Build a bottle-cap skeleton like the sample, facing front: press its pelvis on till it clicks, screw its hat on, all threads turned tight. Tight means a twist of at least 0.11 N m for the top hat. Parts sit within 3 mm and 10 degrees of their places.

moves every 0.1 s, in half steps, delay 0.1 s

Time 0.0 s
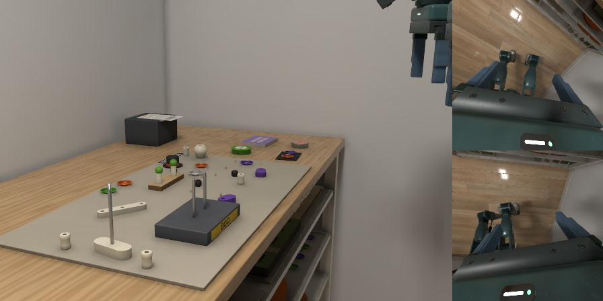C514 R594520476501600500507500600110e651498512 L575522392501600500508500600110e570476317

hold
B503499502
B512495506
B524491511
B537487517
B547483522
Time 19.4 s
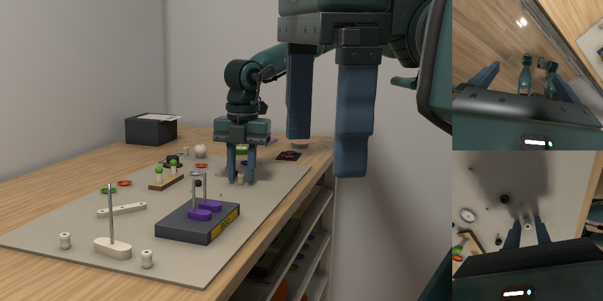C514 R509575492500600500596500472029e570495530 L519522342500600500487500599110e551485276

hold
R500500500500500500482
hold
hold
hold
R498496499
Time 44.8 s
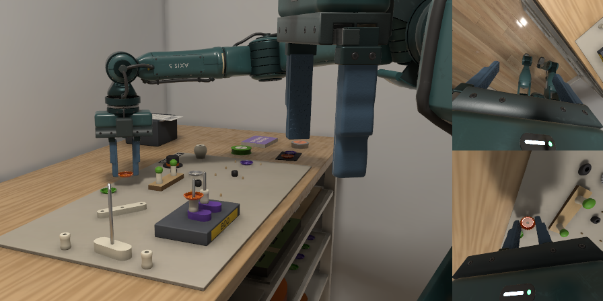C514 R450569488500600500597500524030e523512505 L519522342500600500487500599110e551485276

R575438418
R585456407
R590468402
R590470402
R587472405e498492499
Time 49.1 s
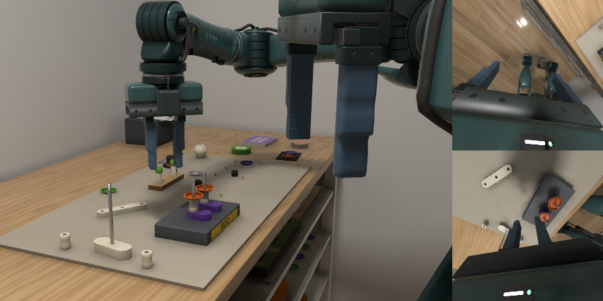C514 R472553430501600500593499537029e511510489 L519522342500600500487500599110e551485276

R397546446499482502500
R408546451501484502500
R420542459501486504500
R435534468499488504500
R451526475499490502500
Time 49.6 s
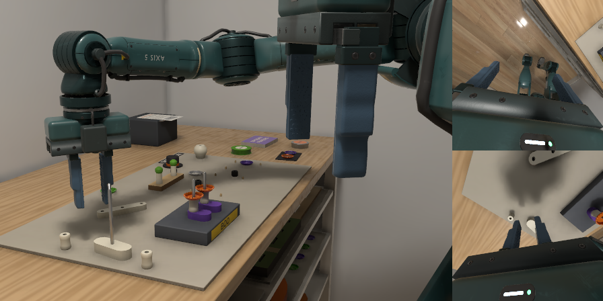C514 R448564417501600500587499549029e503511466 L519522342500600500487500599110e551485276

R468518482
R480510490
R490506497499498502500
hold
hold
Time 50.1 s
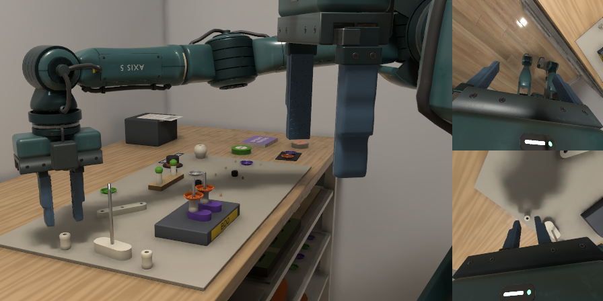C514 R442567414501600500585500553029e502511459 L519522342500600500487500599110e551485276

hold
R498522499
R498540499
R500542500
R500528500
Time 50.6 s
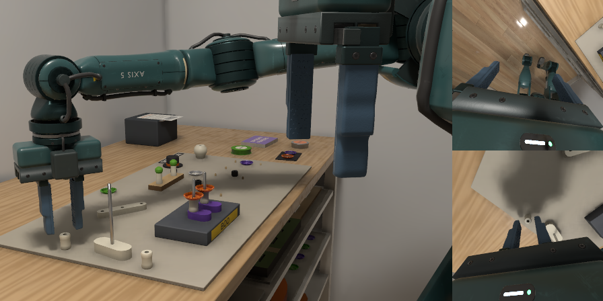C514 R442572413500600500585500553029e502514458 L519522342500600500487500599110e551485276

R502516501
R500506500
hold
hold
hold
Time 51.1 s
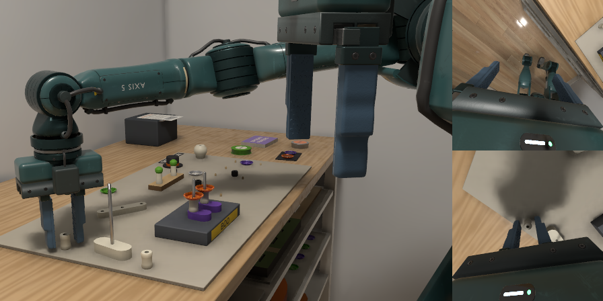C514 R442575414500600500585500553029e503515458 L519522342500600500487500599110e551485276

hold
R500500500500500500481
hold
hold
hold
hold
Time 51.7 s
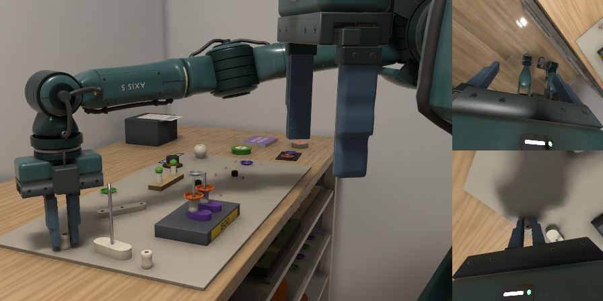C514 R442575414500600500585500553015e503514458 L519522342500600500487500599110e551485276

hold
R502486501500500500494
R506462502
R517434505
R538416514
R554404521
R565400526
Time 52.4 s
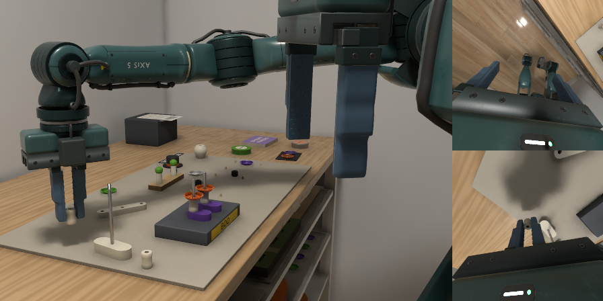C514 R446563415500600500585500553015e503510465 L519522342500600500487500599110e551485276

R581418531
R601456539
R610490544
R608504543
R594506535
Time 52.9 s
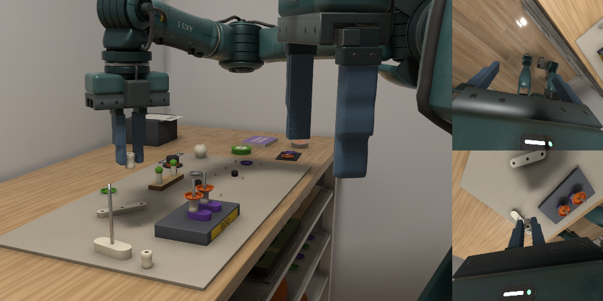C514 R468547424499600500585501553015e509506486 L519522342500600500487500599110e551485276

R577508528
R558506522
R542504515
R526504510
R513502504
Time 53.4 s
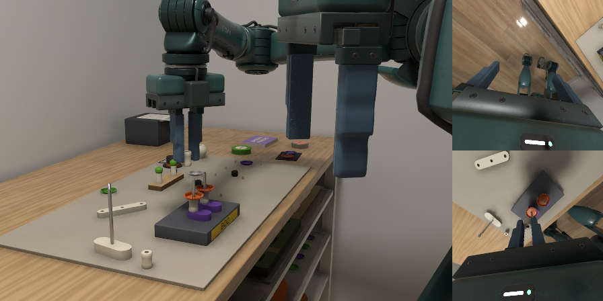C514 R487548431500600500585500553015e517508499 L519522342500600500487500599110e551485276

R506500502
hold
hold
hold
R499516498
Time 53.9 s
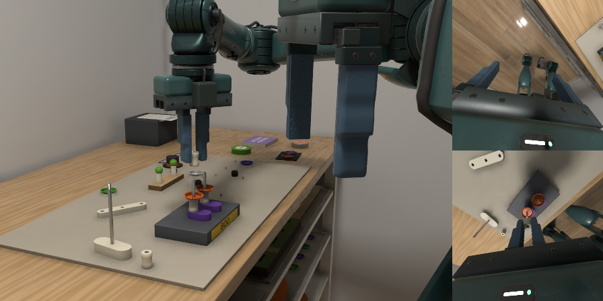C514 R488548431500600500585500553015e517508500 L519522342500600500487500599110e551485276

R499530498
R499532498
R500524500
R500526500
R500534500
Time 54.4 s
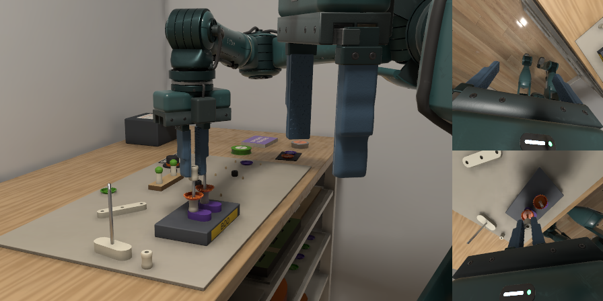C514 R488554431500600500585500553015e518510499 L519522342500600500487500599110e551485276

R500534500
R500526500
R500516500
hold
hold
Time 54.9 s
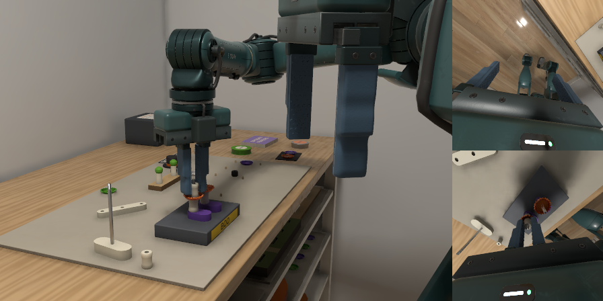C514 R488561431500600500585500553015e518513500 L519522342500600500487500599110e551485276

hold
hold
R500500500502500501510
R500500500502500501507
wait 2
R500494500
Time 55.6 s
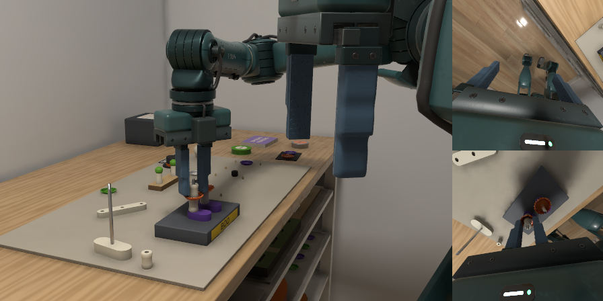C514 R488561431500600501585500553022e518513499 L519522342500600500487500599110e551485276

R498472499
R496452493500498500507
R485452460498492499500
R470470426500486500500
R458506406500484500500
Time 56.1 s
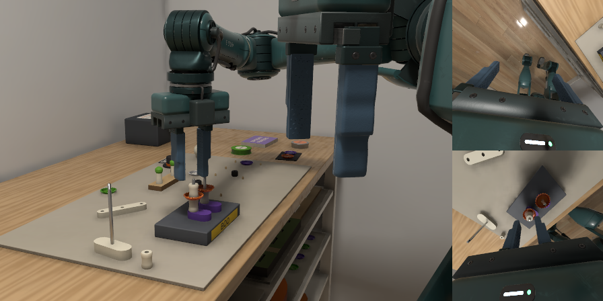C514 R487553428500600500584500555029e515510496 L519522342500600500487500599110e551485276

R456540403500482500500
R462558413500484500500
R470558428499486502500
R476548447499490502500
R483536461499492502500
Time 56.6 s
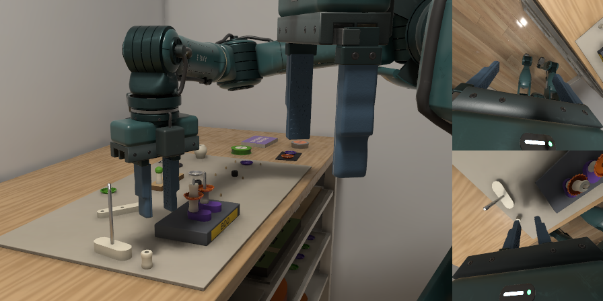C514 R476563404500600500574500567029e505515472 L519522342500600500487500599110e551485276

R489522476
R493512488
hold
R500502500
hold
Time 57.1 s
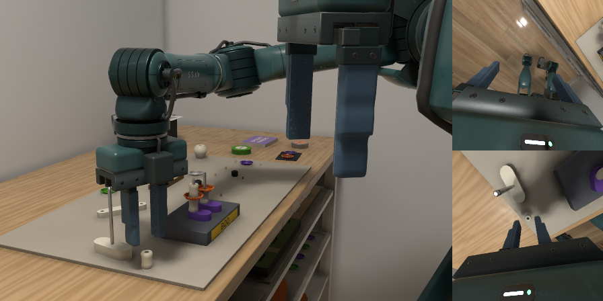C514 R474567399500600500572500569029e504516468 L519522342500600500487500599110e551485276

hold
R500522500
R499540502
R499542502
R499528502
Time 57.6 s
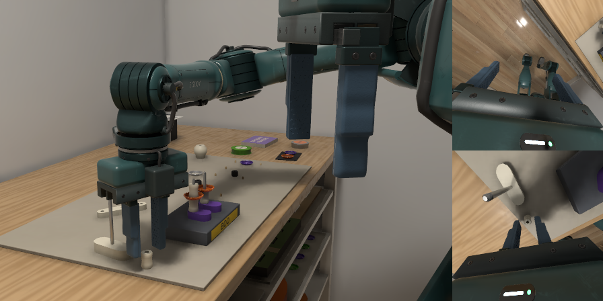C514 R474572399500600500572500569029e505518468 L519522342500600500487500599110e551485276

R500516500
hold
hold
hold
R500498500500498500481
hold
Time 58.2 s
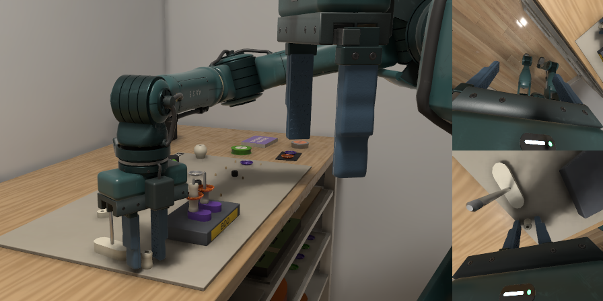C514 R474575399500600500572500569029e505519468 L519522342500600500487500599110e551485276

hold
hold
hold
R500500500500500500495
R501486502
R504462507
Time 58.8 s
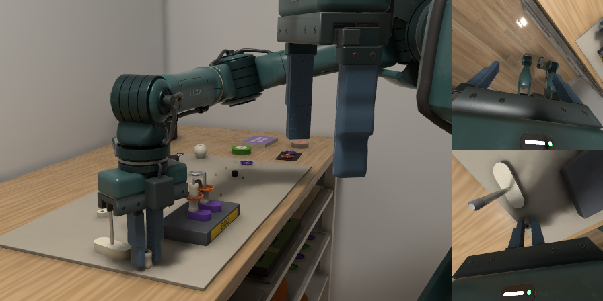C514 R474575399500600500572500570015e505519468 L519522342500600500487500599110e551485276

R513436527
R525422556500496500500
R534418581501494498500
R540418594501494498500
R543432599501494498500
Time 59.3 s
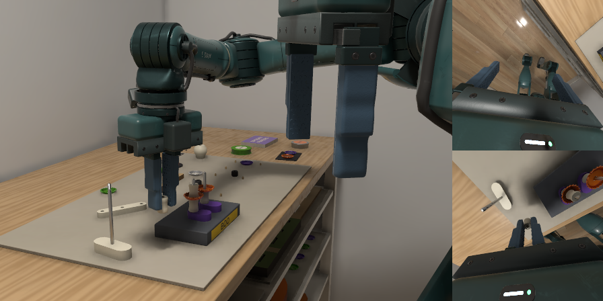C514 R481555415499600500569501572015e508510484 L519522342500600500487500599110e551485276

R544456601501492498500
R542478596501492498500
R535492584501494498500
R527498563501496498500
R518498543501496498500
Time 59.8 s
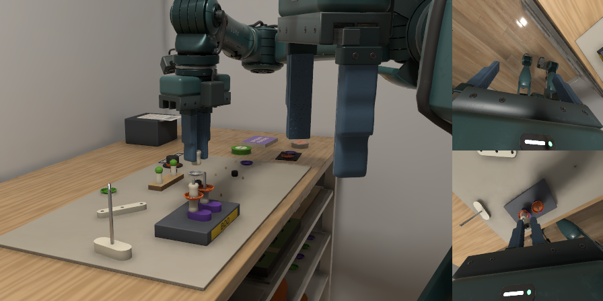C514 R490548437500600499565501576015e521507505 L519522342500600500487500599110e551485276

R511500526
R505500516
R504500507
hold
hold
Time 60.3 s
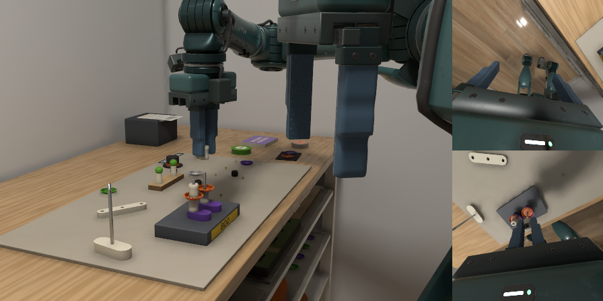C514 R492548441500600500564500577015e524507508 L519522342500600500487500599110e551485276

hold
R501516498
R501530496
R501532496
R499524498
R500528500
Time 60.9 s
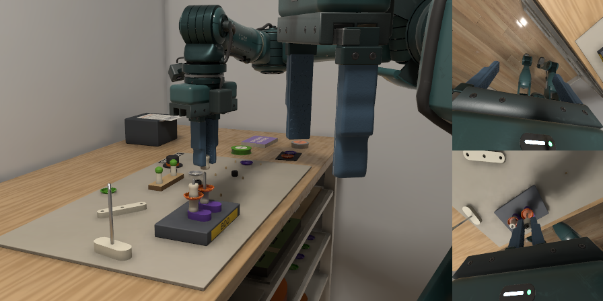C514 R492552441500600500564500577015e525509508 L519522342500600500487500599110e551485276

R500534500
R500534500
R499526502
R500514500
hold
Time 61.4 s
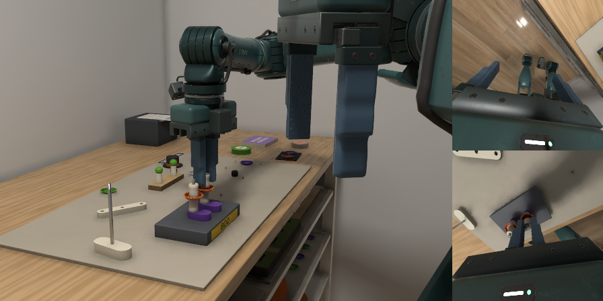C514 R492560441500600500564500577015e525511508 L519522342500600500487500599110e551485276

R500500500
Re498492499
hold
hold
R500500500500500500510
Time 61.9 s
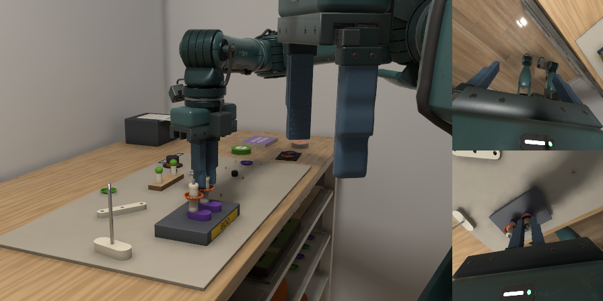C514 R492561441500600500564500577015e525511508 L519522342500600500487500599110e551485276

R500500500500500500507
hold
hold
R498496499
R498476499
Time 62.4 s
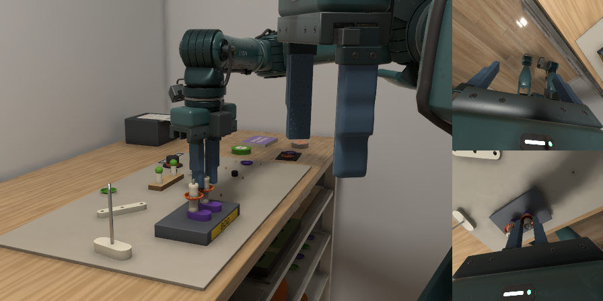C514 R492561441500600500564500577022e525511508 L519522342500600500487500599110e551485276

R495456494
R480446477
R458450458
R436464437
R421478424
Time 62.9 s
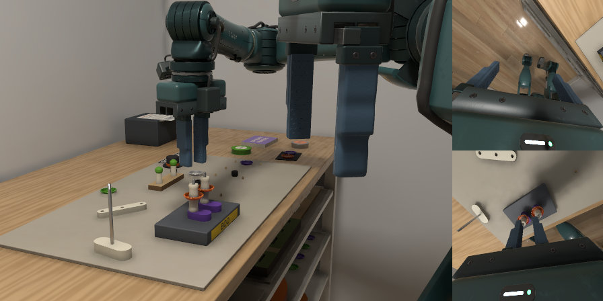C514 R484549433500600500564500577022e517507499 L519522342500600500487500599110e551485276

R418486419
R421488424
R432492433
R443494445
R456498458
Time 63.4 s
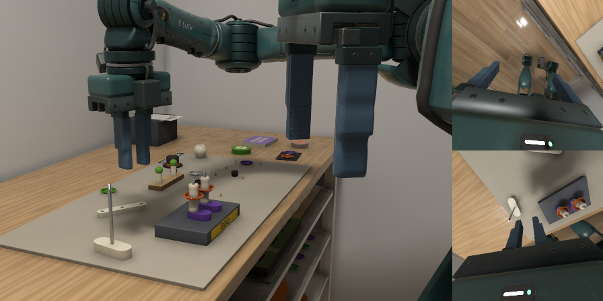C514 R465546414501600500564499577022e505505477 L519522342500600500487500599110e551485276

R468500469
R481500482
R488500490
hold
hold
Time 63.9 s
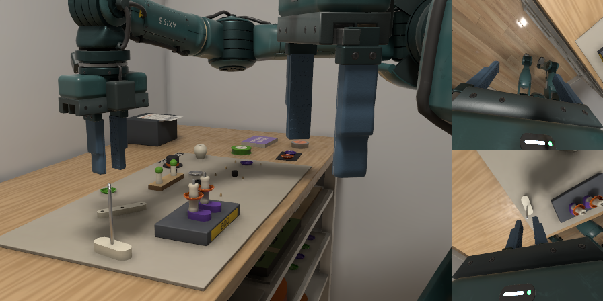C514 R460546409500600500564500577022e503504470 L519522342500600500487500599110e551485276

hold
hold
R499520502
R499542502
R499556502
R498558499
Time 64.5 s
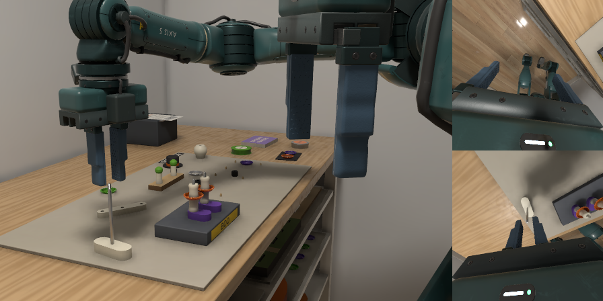C514 R460552410500600500564500577022e503506471 L519522342500600500487500599110e551485276

R500560500
R500560500
R500556500
R500550500
R500536500
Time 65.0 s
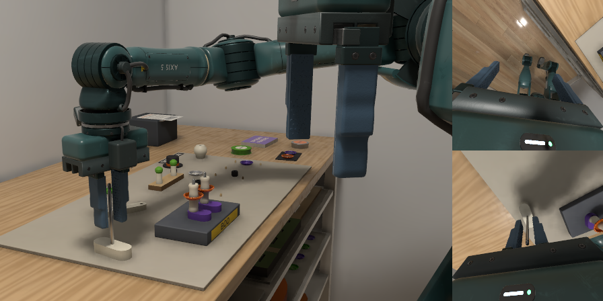C514 R460567410500600500564500577022e504513471 L519522342500600500487500599110e551485276

R500524500
R500512500
hold
hold
hold
R499500502500500500478
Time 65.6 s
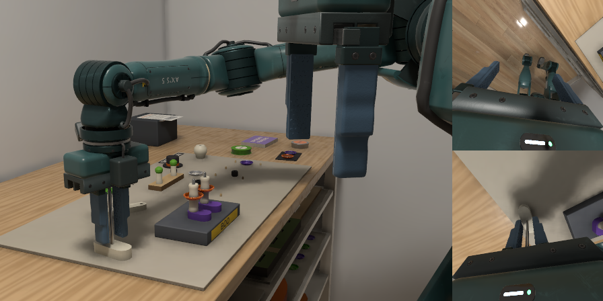C514 R460571409500600500564500577022e505515470 L519522342500600500487500599110e551485276

hold
hold
hold
hold
hold
R502486501500502500500
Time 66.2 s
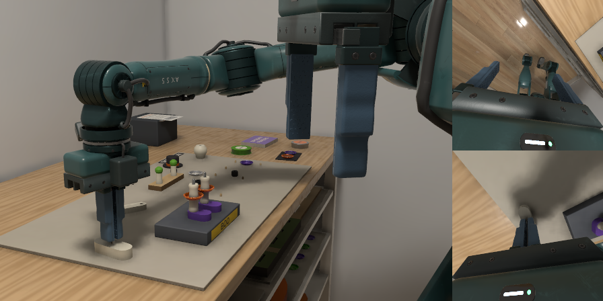C514 R460571410500600500564500577004e505515471 L519522342500600500487500599110e551485276

R505462504500508500500
R520436517500524500500
R540422533500548500500
R555416546500566500500
R561418552501574498500
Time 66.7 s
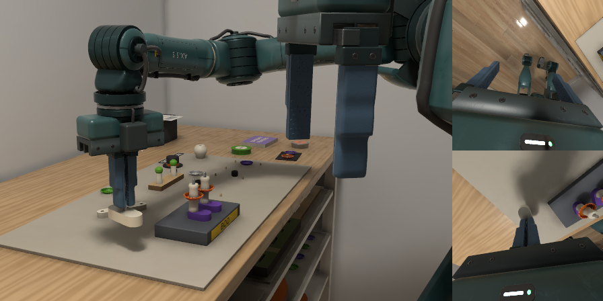C514 R466558414499600500581501559004e506511476 L519522342500600500487500599110e551485276

R563434553501576498500
R563456553501576498500e530472566
R561476552501576498500e534470567
R561490552499576498500
R557500547499568498500
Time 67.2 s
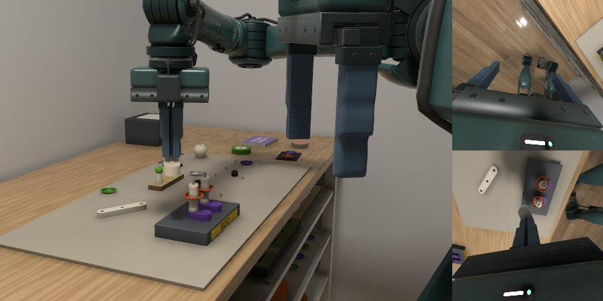C514 R484545430499600500599501488004e515504497 L519522342500600500487500599110e551485276

R547500539501558498500
R537500530501544498500
R525500520500530500500
R515500513500520500500
R508500507500512500500
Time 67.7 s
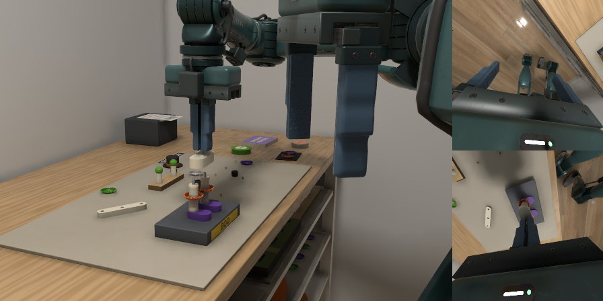C514 R492545437500600500588500453004e521504505 L519522342500600500487500599110e551485276

hold
R502500501
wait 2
R491510495500502500500
R483518493
R487522494
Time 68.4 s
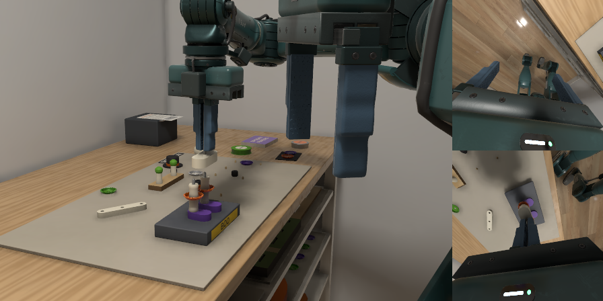C514 R492545437500600500587500451004e521504505 L519522342500600500487500599110e551485276

R494518498
R500516500
R500512500
R500508500
hold
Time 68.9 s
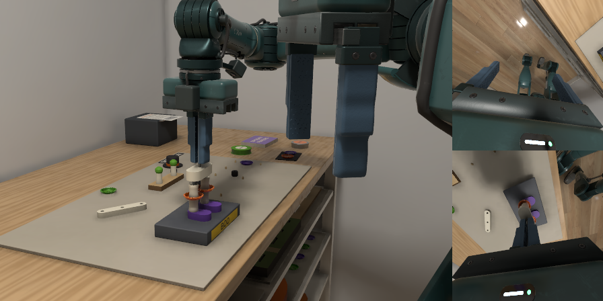C514 R491550436500600500587500451004e521506504 L519522342500600500487500599110e551485276

hold
hold
R500504500
R500510500
R500512500
R499514502
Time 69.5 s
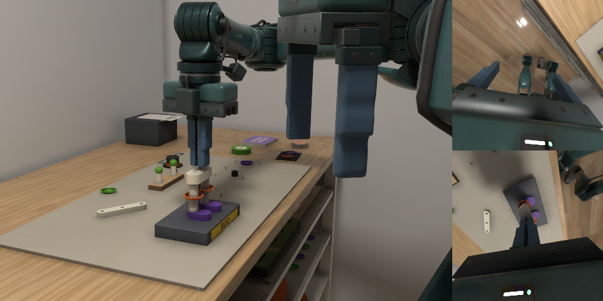C514 R490551436500600500587500451004e521507504 L519522342500600500487500599110e551485276

R499518502
R499522502
R500524500
R500522500
hold
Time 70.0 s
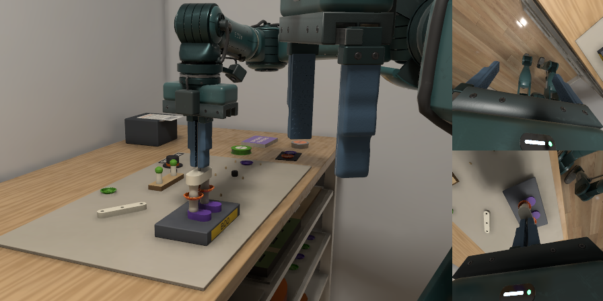C514 R490552436500600500587500451004e521507504 L519522342500600500487500599110e551485276

hold
R500516500
R500512500
R500508500
R500504500500500500511
hold
R500502500
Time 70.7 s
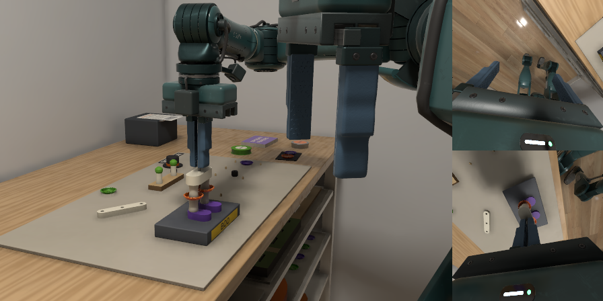C514 R490552436500600500587500451007e521507504 L519522342500600500487500599110e551485276

hold
R500496500
R500474500
R500448500
R500428500
